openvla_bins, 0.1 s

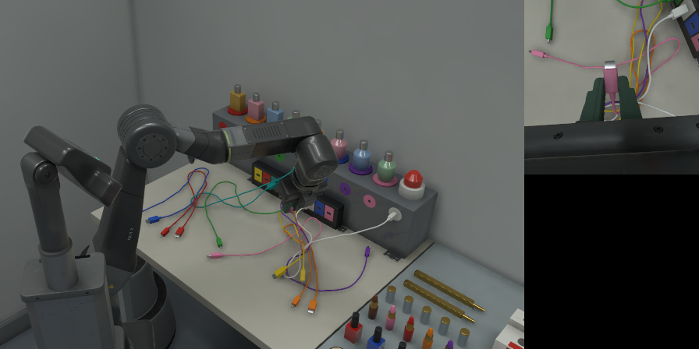R 70 80 1506, -23 52 82, 89 -23 39, 15. Base. Camera 1068, 2 -83 -55

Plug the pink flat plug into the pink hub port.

131 127 132 128 147 140 0 128 128 128
